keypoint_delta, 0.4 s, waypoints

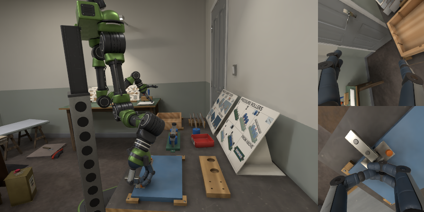R -88 419 582, 0 100 0, 73 0 69, 0, tips 0 1 124, 12 1 128, -12 1 128. L -59 198 1573, 76 51 40, -31 83 -47, 126, tips 0 75 145, 12 -74 147, -12 -74 147. Base. Camera 443, -1 20 98, 100 5 0

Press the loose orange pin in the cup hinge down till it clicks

R493432527462502442544500565t500451522i500546518m500546518 L500500500 B500500500
